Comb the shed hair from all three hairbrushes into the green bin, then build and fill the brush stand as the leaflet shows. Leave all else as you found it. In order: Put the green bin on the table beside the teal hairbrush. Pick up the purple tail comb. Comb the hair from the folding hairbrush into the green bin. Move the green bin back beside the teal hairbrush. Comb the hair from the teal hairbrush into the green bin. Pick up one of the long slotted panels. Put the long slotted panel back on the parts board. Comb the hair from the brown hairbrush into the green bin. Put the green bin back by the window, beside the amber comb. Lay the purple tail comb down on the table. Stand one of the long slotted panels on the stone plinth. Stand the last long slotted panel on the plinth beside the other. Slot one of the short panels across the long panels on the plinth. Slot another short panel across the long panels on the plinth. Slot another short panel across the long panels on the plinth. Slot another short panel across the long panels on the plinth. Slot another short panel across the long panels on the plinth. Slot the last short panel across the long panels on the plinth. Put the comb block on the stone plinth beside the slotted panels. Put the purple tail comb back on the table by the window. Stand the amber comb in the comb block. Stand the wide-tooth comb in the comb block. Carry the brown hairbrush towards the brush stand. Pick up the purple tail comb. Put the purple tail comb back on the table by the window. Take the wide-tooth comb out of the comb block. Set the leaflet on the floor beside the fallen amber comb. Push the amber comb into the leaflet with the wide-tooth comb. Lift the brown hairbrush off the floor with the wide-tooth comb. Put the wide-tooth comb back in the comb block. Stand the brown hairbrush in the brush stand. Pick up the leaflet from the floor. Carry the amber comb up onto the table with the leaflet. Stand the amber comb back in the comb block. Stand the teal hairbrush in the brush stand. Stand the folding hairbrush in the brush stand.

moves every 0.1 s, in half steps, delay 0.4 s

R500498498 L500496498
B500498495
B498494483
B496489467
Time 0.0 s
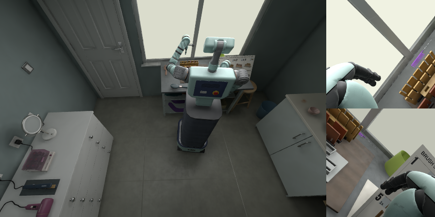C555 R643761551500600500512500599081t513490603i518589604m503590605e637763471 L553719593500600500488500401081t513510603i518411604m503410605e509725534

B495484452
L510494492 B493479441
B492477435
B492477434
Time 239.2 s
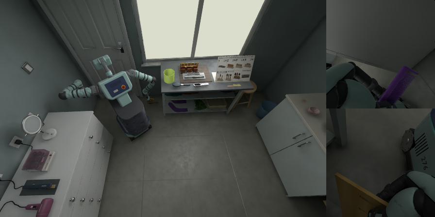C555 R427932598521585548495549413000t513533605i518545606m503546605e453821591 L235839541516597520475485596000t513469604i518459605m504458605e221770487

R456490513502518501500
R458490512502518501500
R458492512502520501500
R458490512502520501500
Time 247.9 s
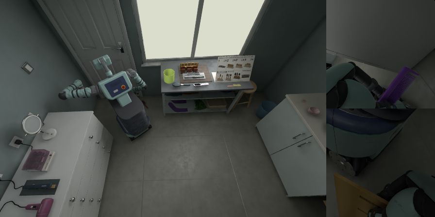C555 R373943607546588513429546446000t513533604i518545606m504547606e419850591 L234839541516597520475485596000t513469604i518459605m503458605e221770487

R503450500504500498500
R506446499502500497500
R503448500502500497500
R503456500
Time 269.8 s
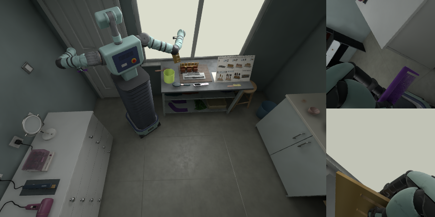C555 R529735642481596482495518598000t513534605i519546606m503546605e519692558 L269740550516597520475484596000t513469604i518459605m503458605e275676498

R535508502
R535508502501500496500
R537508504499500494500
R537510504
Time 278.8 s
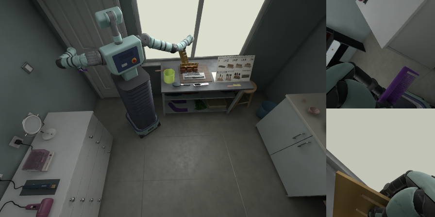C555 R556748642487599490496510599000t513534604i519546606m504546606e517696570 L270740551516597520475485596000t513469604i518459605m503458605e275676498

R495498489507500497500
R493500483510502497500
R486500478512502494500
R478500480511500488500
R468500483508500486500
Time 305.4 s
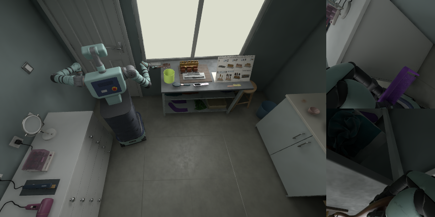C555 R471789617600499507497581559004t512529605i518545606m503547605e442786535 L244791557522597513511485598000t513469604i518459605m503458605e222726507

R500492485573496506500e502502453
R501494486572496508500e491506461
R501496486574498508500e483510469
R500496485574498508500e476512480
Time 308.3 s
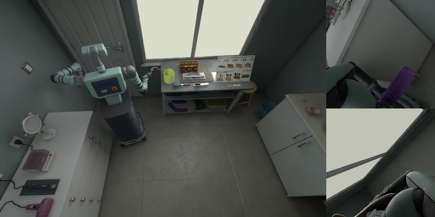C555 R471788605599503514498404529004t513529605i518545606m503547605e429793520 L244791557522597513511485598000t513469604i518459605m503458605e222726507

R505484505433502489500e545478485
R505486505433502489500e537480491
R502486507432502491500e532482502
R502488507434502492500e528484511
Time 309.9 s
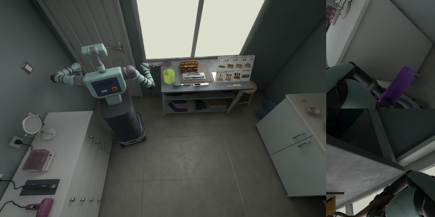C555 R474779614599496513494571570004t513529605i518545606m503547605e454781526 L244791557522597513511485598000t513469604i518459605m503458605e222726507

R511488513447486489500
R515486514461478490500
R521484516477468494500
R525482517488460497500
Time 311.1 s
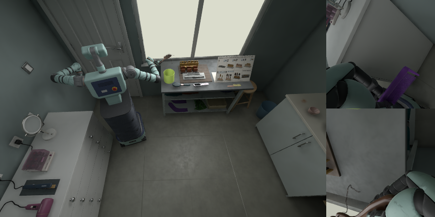C555 R485772626574496567503600502004t513529605i519545606m503547605e471762532 L244791557522597513511485598000t513469604i518459605m503458605e222726507

hold
hold
hold
R500492498e503490503 L500494498
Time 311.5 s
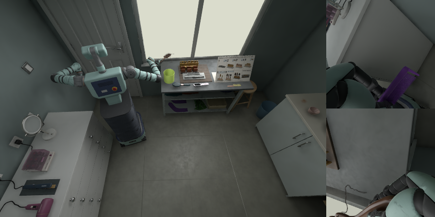C555 R485772627569496572503600502004t512529605i519545606m502547605e474758529 L244791557522597513511485598000t513469604i518459605m503458605e222726507

R500482498e509472504 L500484498502500500500e502490500
R501472496e510458502 L500472498e504478499
R501462496e508446502 L499462496e509468498
R501452496501500502500e507438504 L499454496e511460499
R499444496e507436504 L500446498e510454501
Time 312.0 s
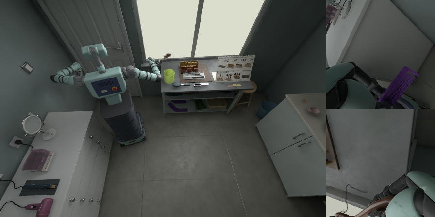C555 R485771627570496572503600503004t512529605i519545606m502547605e475757529 L245791557522597513511485598000t513469604i518459605m503458605e222725507

R499446498e507440506 L500446500e508454500
R500452500e505446505 L500452500e508458500
R498458500e501452504 L500458498e508462500
R499456498e501452502 L500458498e509462498
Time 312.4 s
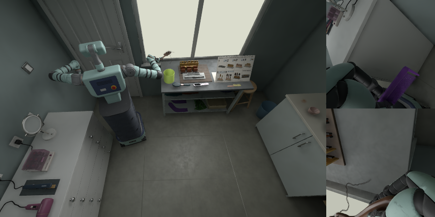C555 R486762627570496572502600503004t512529605i519545606m502547605e477745529 L244782557522597513511484598000t513469604i518459605m503458605e224718506

R501458496e501454502 L499460498e509464498
R500462498e500456502 L499464496e508466500
R499456498e501452504 L500458498e508460500
R499456498t507530485i497478489m502492496e501452502 L500456500e508460500
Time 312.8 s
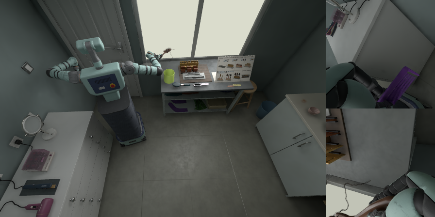C555 R485752627570496572502600503004t512529605i519545606m502547605e478733530 L245771557521597513511484598000t513469604i518459605m503458605e225708506

R500458498e500454502 L500460498e508464500
R500456498e499450504 L500458498e506460500
R499456498e501450504 L499458498e506460500
R499460498e499456504 L499462498e506464500
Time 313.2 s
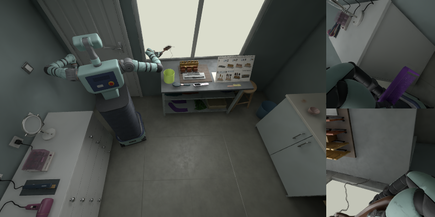C555 R485743627570496572502600503004t512529605i519545606m502547605e479722530 L245763557521597513511484598000t513469604i518459605m503458605e227700506

R500460498e499454504 L500460498e506462501
R500458498e501450504 L500458498e506460501
R499458498498500500500e501448504 L499460498e506462501
R499464498e499450504 L499466498e508468502
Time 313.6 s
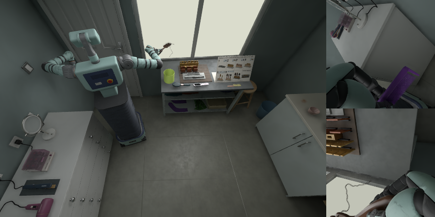C555 R485734627570496572502600503004t513529605i518545606m504547605e479711530 L244754557521597513511484598000t513469604i518459605m503458605e228691505

R499474498e499458504 L499476498e508476502
Re501474502
L500496498
hold
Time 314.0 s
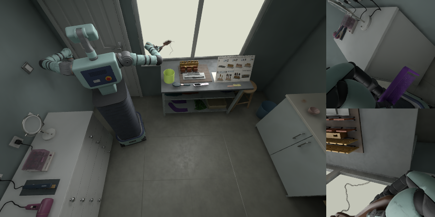C555 R485726627570497572502600502004t513529605i518545606m504547605e479701531 L244746557521597513511484598000t513469604i518459605m503458605e230682505

L499494498500500500500
hold
hold
hold
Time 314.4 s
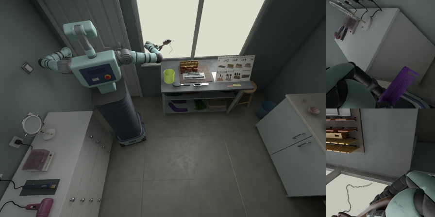C555 R485724627570497572502600502004t514530605i518545606m504547605e479695531 L245744557522597513511484598000t513469604i518459605m503458605e230679505

L500496498
hold
hold
hold
B498498499
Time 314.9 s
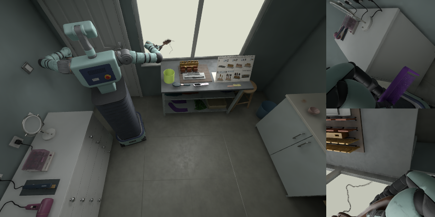C555 R485724627570497572502600502004t514530605i518545606m504547605e480694531 L245744557522597513511484598000t513469604i518459605m503458605e230679505

Rt504530485m499493497 B492490494
B484479488
B477469484
R520502492 B470461479
B465455476
B463452474
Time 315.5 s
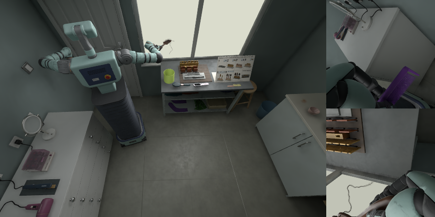C555 R487724626570497571503600502004t513530605i518545606m504547605e482694529 L246745558522597513512484598000t513469604i518459605m503458605e233679505

B464453474
R492494501500500498500 B466456476
B471461479
B477469483
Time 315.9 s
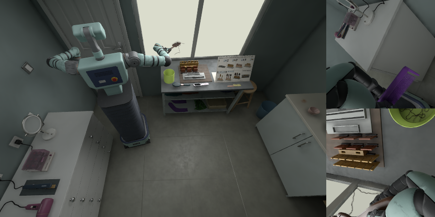C555 R516724609574497567502600502004t513530605i517545606m503547605e504694513 L271744556522597512518484597000t513469604i518459605m503458605e253679505

B484479489
B492490495
B497492496
B497483491
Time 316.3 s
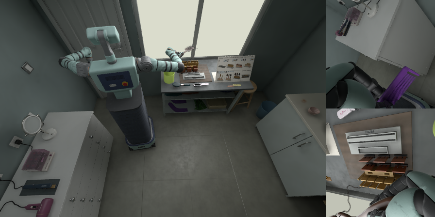C555 R545724590579497562502600502004t513530605i517545606m503547605e528695494 L297743553523597510524484596000t513469604i518459605m503458605e278679504

B494470484
B491458478
B489448474
B488443471
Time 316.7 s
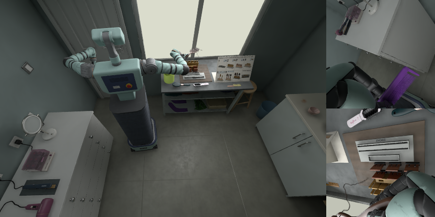C555 R558724581581497559503600502004t513530605i517545606m503547605e536695488 L309744551523597510527484595000t513469604i518459605m503458605e286679503

B487443471
B488447473
R484488500 B490455476
B493466482
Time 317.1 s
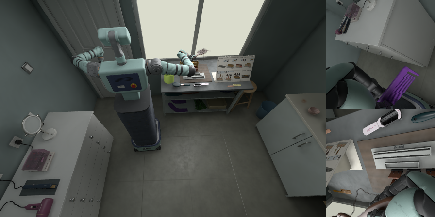C555 R582724570584497554503600501004t513530605i517545606m503547605e555694477 L331744557524597508533484593000t513469604i518459605m503458605e307679509

B496479489
hold
hold
Rt504529486i498478490m501492497
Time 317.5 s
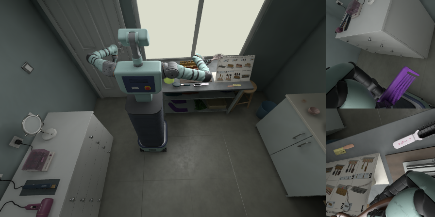C555 R616725552588497547502600501004t513530605i517545606m503547605e579695462 L365743559524597506541485590000t513469604i518459605m503458605e334679514

hold
hold
hold
hold
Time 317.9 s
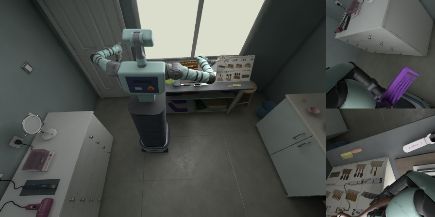C555 R622724548589497545503600501004t513530605i517545606m503547605e585695459 L371744560524597505542484589000t513469604i518459605m503458605e341679515

hold
hold
hold
hold
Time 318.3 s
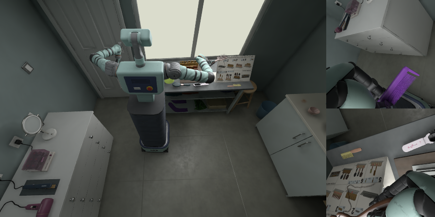C555 R622724548589497545503600501004t512529605i518544606m503547606e585694459 L371744560525597505542484589000t513469604i518459605m503458605e341679515

hold
hold
hold
hold
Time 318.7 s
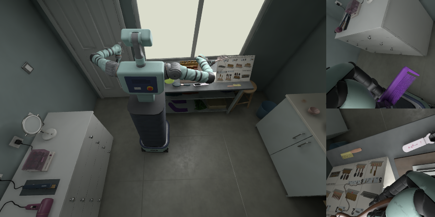C555 R622724548589497545503600501004t512529605i518544606m503547606e585694459 L371744560525597505542484589000t513469604i518459605m503458605e341679515

hold
hold
hold
hold
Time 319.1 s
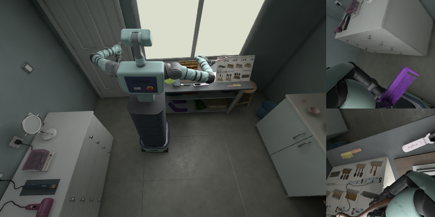C555 R622724548589497545503600501004t512529605i518544606m503547606e585694459 L371744560525597505542484589000t513469604i518459605m503458605e341679515

hold
hold
hold
hold
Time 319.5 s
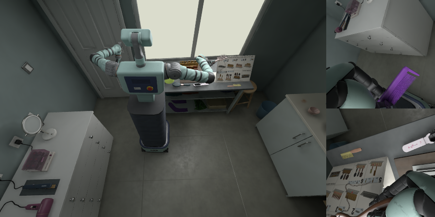C555 R622724548589497545503600501004t512529605i518544606m503547606e585694459 L371744560525597505542484589000t513469604i518459605m503458605e341679515

hold
R498496498 L500498498
R494494504504498500500 L510500501
R489490515510494501500 L524504504504500498500
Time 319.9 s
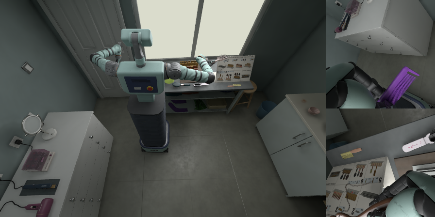C555 R622724548589497545503600501004t512529605i518544606m503547606e585694459 L371744560525597505542484589000t513469604i518459605m503458605e341679515

R480484530516488501500 L543510512510500495500
R473480540522482502500 L562514517515502493500
R466476551528478504500 L580518521523502488500
R461472558532474503500 L591522526531504485500
R455470560533470505500 L595522530537504481500
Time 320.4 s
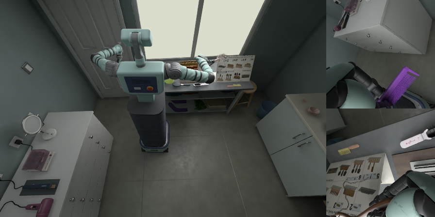C555 R620723551588495548502600506004t512529605i518544606m503547606e585695459 L375745561526596507542482589000t513469604i518459605m503458605e342680516

R451468558531466505500 L595522530540504479500
R448466553529466506500 L595522530543504480500
R444468549527464508500 L597522530543504480500
R440470545525462508500 L597524530542506478500
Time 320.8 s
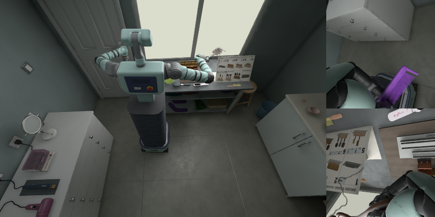C555 R612718563579486560497596527004t512529605i518544606m503547606e584696461 L394750567534591524542462583000t513469604i518459605m503458605e347687519

R435470542523460506500i497480490m501491495 L595524530542506478500
R431472536521460506500 L597524530542504478500
R428474528517458507500 L595524530543504480500
R428476522513456507500 L593524530543504480500
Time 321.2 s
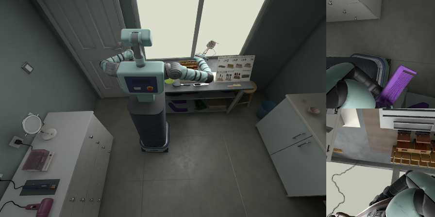C555 R600712576563476574482588544004t512529605i518544606m503548606e584697462 L416755575548574547537434566000t513469604i518459605m503458605e353699518

R425480516511456507500 L587522529539504481500
R423482511509456507500 L570518522531504485500
R420486505505456508500 L553512516523502490500
R421490497503454508500 L531506509514502495500
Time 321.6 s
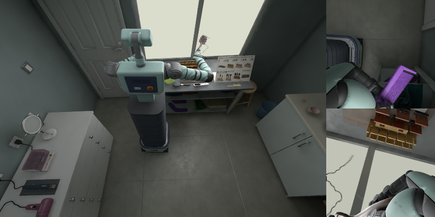C555 R585706584540468586464580547004t512529605i519544606m504548605e584696464 L438760583559549564527413541000t513468604i518459605m503458605e364712516

R423494490499454506500t506530486 L514504503506500498500
R424496482496456504500 L504500500
R430500476492456505500 L498498498502500498500
R433504469490456505500
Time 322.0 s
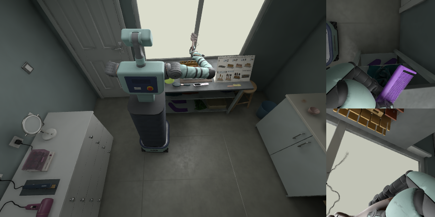C555 R570704587517465592447576539004t512529605i519544606m504548605e586689466 L452763589565530570520405523000t513468604i518459605m503458605e375719515

R437508465488456503500
R442512461484456501500
R446514456480458502500
R452516452478460500500
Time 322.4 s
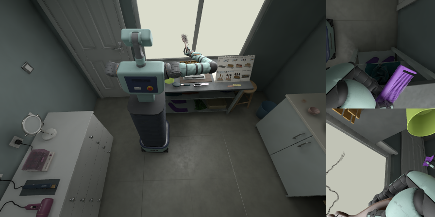C555 R551704583485468594434573514004t513529605i519544606m504548605e587677470 L454764589565527571518404520000t513468604i518459605m503458605e377720515

R457516447478462500500
R464516449474466504500 L498496498
R470512454472470506500e495488516 Le502500500
R475508460469474513500e496492518
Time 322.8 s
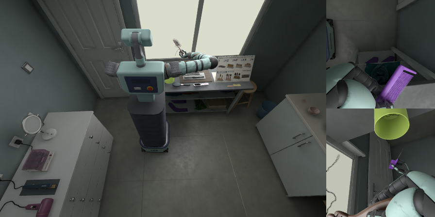C555 R538708574457479588432572484004t513529605i519544606m504548605e587669474 L454764589565527571518404520000t513468604i518459605m503458605e377720515

R479506464467480517500
R483504467466484521500
R485500469466486523500
R486500471466488523500
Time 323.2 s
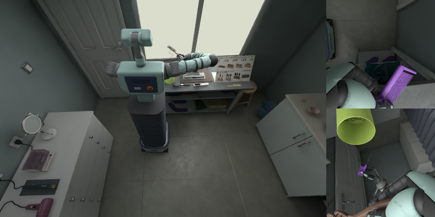C555 R530712564437492578437563455004t513529605i519544606m504548605e586665476 L454764589565527571518404520000t513468604i518459605m503458605e377720515

R486500471466488523500
R486500473470488521500
R488500479475490516500
R491500485483494511500
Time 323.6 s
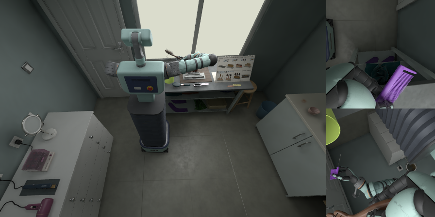C555 R527714557429501571435538434004t513529605i519544606m504548605e586666478 L454764589565527571518404520000t513468604i518459605m503458605e377720515

R493498489489496507500
hold
hold
hold
